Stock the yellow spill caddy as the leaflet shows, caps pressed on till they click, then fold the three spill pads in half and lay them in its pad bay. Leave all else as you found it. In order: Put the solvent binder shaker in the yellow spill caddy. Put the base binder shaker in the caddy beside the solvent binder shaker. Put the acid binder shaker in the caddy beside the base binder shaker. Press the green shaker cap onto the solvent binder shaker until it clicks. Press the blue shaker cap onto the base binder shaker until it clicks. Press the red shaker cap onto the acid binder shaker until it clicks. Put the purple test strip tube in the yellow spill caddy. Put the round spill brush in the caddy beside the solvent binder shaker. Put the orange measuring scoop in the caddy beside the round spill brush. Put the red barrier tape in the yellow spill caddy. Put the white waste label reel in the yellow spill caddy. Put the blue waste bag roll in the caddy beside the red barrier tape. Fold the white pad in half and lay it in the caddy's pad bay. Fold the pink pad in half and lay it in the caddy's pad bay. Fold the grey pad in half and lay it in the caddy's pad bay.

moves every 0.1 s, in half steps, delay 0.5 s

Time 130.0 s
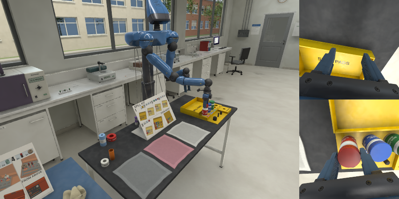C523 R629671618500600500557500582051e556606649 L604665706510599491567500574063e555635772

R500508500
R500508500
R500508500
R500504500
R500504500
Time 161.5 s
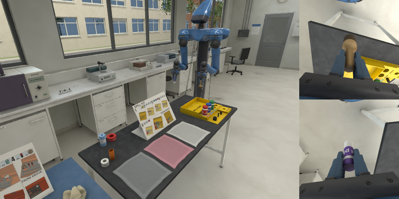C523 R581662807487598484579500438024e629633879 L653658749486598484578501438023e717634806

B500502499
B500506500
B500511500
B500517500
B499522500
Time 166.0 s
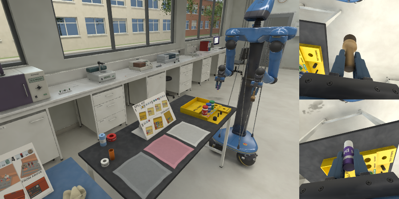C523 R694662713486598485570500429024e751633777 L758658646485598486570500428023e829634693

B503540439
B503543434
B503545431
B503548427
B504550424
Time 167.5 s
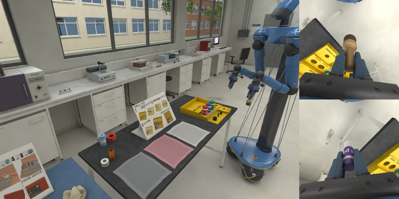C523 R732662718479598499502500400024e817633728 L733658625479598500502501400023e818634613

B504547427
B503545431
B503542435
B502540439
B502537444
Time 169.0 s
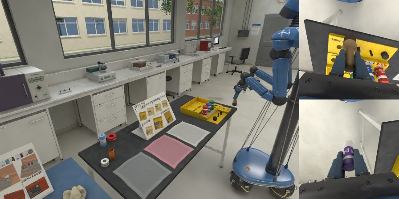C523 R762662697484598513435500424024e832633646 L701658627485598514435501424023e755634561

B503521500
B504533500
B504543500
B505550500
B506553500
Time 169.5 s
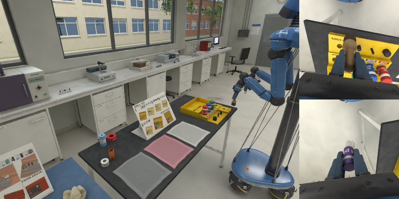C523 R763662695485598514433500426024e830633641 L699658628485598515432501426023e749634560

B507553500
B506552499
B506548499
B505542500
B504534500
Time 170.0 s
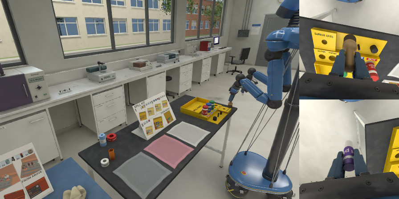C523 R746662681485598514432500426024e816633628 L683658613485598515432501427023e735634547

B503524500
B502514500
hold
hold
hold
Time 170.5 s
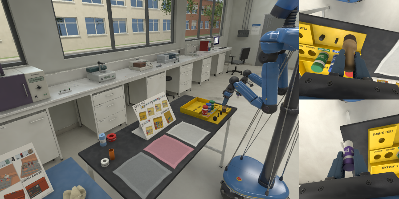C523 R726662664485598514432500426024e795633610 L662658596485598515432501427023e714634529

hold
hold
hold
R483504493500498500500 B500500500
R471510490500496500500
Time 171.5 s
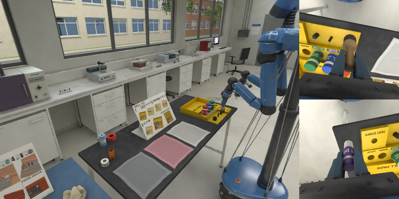C523 R720662659485598514433500426024e789633606 L658658593485598515432501427023e708634525

R438522479500492500500
R439522482500492500500
R445526483499492502500
R459538488
R474548492500498500500
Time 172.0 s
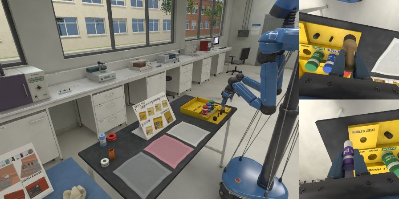C523 R704668655484598513438500422024e784635615 L659658593485598515432501427023e708634525

R490544494
R499534497
R502518501
R502506501
hold
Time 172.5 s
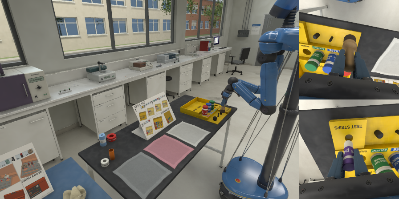C523 R690677651484598512443500418024e775636620 L659658593485598515432501427023e708634525

hold
hold
R502500501
R503502502
R503504502
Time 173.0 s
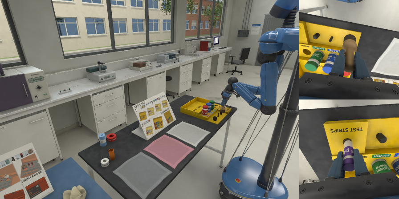C523 R689684650484598512443501418024e775636620 L659658593485598515432501427023e708634525

R501506503
R499508502
R500508500
R501510498
R501510498
R500508500
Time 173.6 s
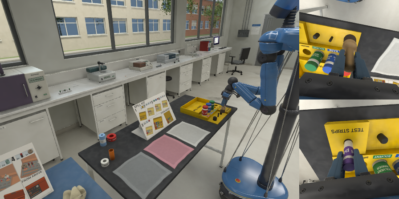C523 R690684651484598512443501418024e775636620 L659658593485598515432501427023e708634525

R500508500
R500510500
R500510500
R500508500
R500508500
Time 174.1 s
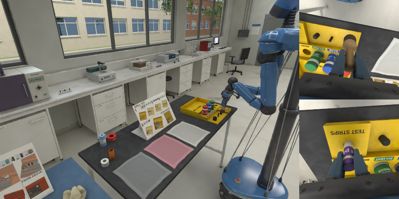C523 R690687651484598512443501418024e775636620 L659658593485598515432501427023e708634525

R500508500
R500508500
R502508501
R500500500
hold
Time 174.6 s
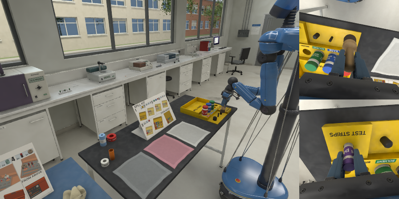C523 R690690651484598512443501418024e776636620 L659658593485598515432501427023e708634525

hold
hold
hold
hold
R502500501500500500520
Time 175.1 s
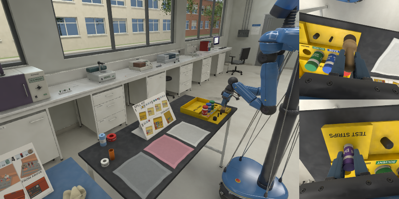C523 R690691651483598512443501418024e776636620 L659658593485598515432501427023e708634525

hold
hold
hold
hold
hold
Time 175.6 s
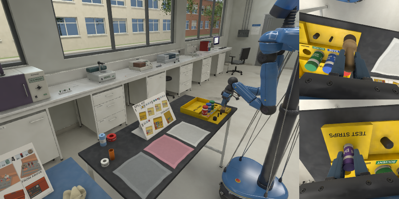C523 R690691651484598512443500418024e776636620 L659658593485598515432501427023e708634525

hold
hold
R500482500
R500462500
R503442502
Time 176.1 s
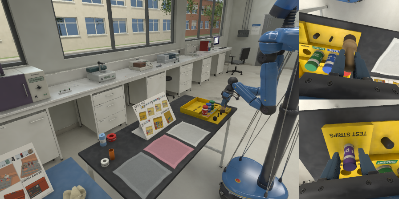C523 R690691651484598512443500418044e776636620 L659658593485598515432501427023e708634525

R511432504
R529440510500502500500
R548454516500506500500 L501498503
R563464522500508500500 L508498514500502500500
R571470524500508500500 L514500528500504500500
R575472526500508500500 L522500547500506500500
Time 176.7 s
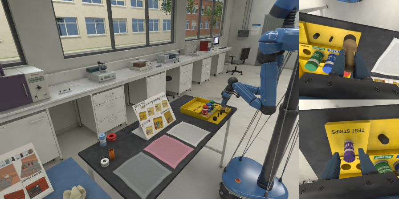C523 R690683651484598512443500418044e775636620 L659658593485598515432501427023e708634525

R572472527502508501500 L526498560500508500500
R572472527500508500500 L529498567500508500500
R571472524501508498500 L529500567500508500500
R557478521501506498500 L527500566500510500500
R540484514500504500500 L530500565501510498500
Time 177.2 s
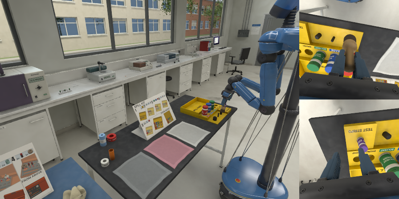C523 R704670656484598512439500421044e783635615 L660658596485598515431501428023e706634526

R519492506 L530498565501508498500
R505498503 L527498566500508500500
L527500566500508500500
L527500566500508500500
L523498566502508501500
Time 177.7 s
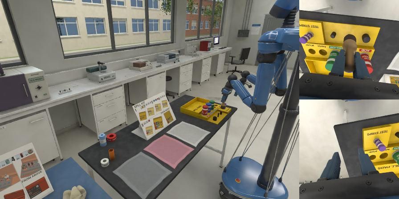C523 R723663662484598514434500425044e789633605 L668658614486598515425500433023e698636537

L515498563503508499500
L495502562
L477504561500502500500
L467506559
L463512557
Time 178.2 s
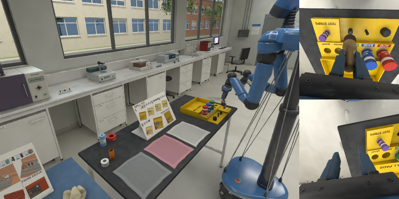C523 R725662663484598514433500426044e789632603 L676658632487598516421500439023e695636552

L461522549
L462532538
L474546522
R501498498 L488556509
L495552502
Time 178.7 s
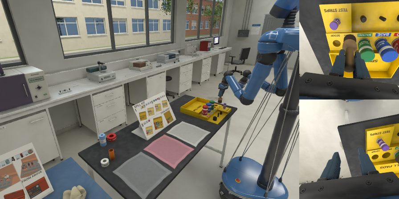C523 R725662663484598514433500426044e789632603 L673659650488598517418500442023e692633567

L498538499
L501518498
L501504498
hold
hold
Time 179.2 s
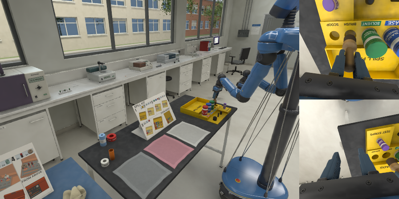C523 R725662663484598514433500426044e789632603 L665670659488598517418500442023e689631573

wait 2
L500500500
L501504503
L501506503
L500506500
L500508500
L501510498
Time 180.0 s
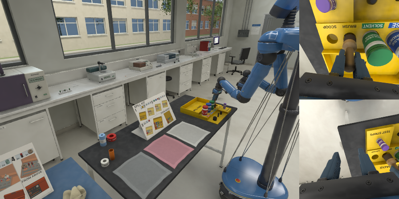C523 R725662663484598514433500426044e789632603 L665675659488598517418500442023e690631572

L501508498
L500508500
L500508500
L500508500
L500508500
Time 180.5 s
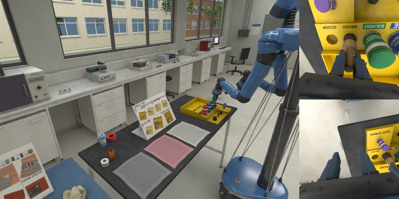C523 R725662663484598514433500426044e789632603 L665677659488598517418500442023e690631572

L500508500
L501508498
L501508498
L500508500
L500510500
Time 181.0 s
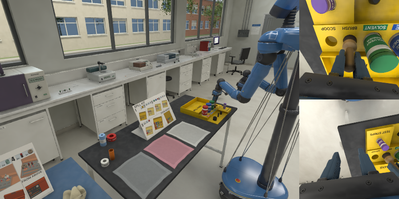C523 R725662663484598514433500426044e789632603 L665680659488598517418500442023e690631572

L500508500
L500508500
L500508500
L501508498
L501508498
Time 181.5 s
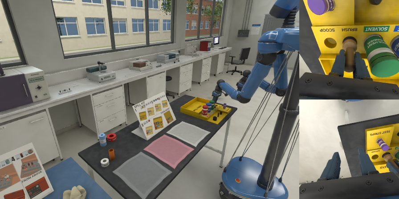C523 R725662663484598514433500426044e789632603 L665682659488598517418500442023e690632571

hold
L500500500500500500500
hold
L498500499
hold
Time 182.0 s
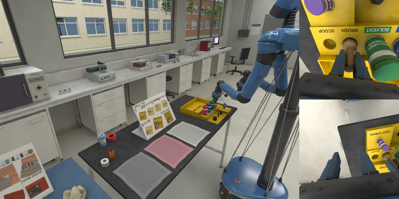C523 R725662663484598514433500426044e789632603 L665684659488598517418500442023e690632571

hold
hold
L501500498498500499515
hold
hold
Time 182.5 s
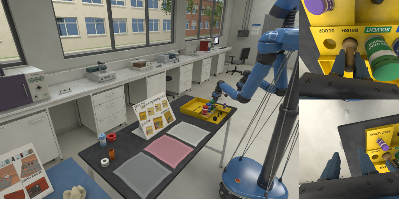C523 R725662663484598514433500426044e789632603 L665684659488598517418500442023e690632571

hold
hold
hold
hold
hold
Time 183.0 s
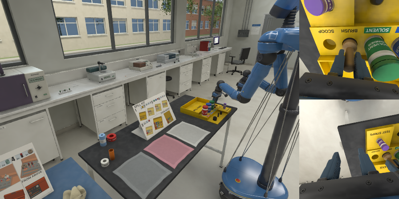C523 R725662663484598514433500426044e789632603 L665684659488598517418500442032e690632571

hold
hold
hold
L502500501
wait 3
L500480500
L500460500
L500438500
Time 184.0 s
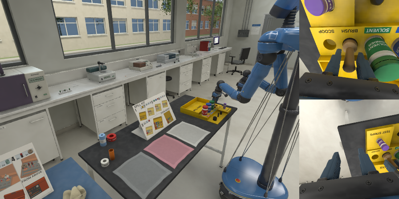C523 R725662663484598514433500426044e789632603 L665684659488598517418500442038e690632571

L501426494
L508436477
L516456456
L522474437
L526484425
L527490419
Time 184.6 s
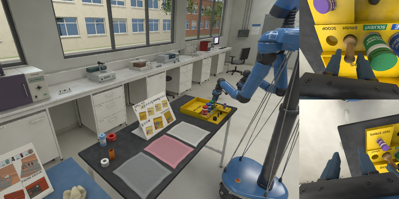C523 R725662663484598514433500426044e789632603 L665676659488598517418500442038e690631572

L521492418500498500500
L503494421500496500500
L483496424500492500500
L470498423500490500500
L465498423502490501500
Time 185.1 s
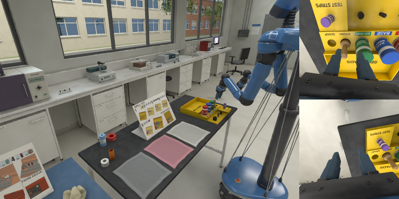C523 R725662663484598514433500426044e789632603 L670664646488598517418500442038e692634562

L463498424501490503500
L463498424499490502500
L463498424499490502500
L463498424501488503500
L463498424502488501500
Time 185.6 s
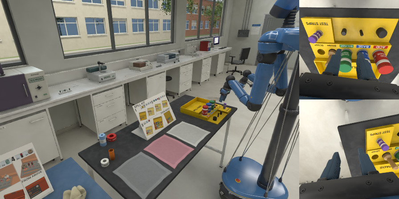C523 R725662663484598514433500426044e789632603 L669663624487598517421500438038e696636543

L464500425502490501500
L473500439499492502500
L481498457499494502500
L488500480
L496500495
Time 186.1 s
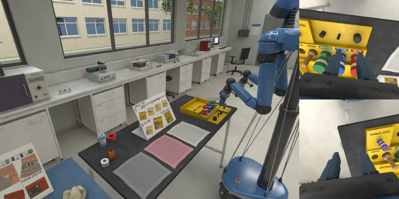C523 R725662663484598514433500426044e789632603 L659662602484597517428500431038e704635528

hold
hold
hold
B500503500
B500506500
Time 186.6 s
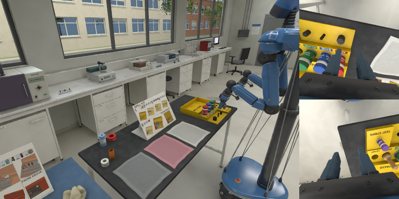C523 R725662663484598514433500426044e789632603 L652662588483597517433501426038e714633524

B500509500
B500511500
B500515500
B500518500
B500520500
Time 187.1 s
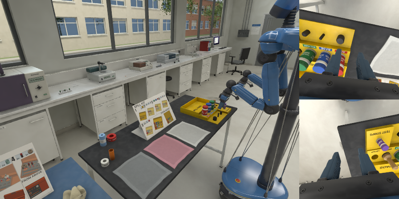C523 R725662663484598514433499426044e788632603 L652662588482597516433500426038e713633524

B500522499
B500525499
B501528500
B501531500
B500533500
